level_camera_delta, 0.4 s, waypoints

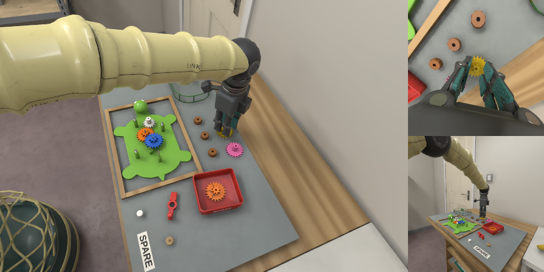R 100 541 434, 1 100 0, 61 -1 79, 27. Camera 594, 5 81 58, 100 -6 0

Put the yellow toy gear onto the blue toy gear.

R501510500
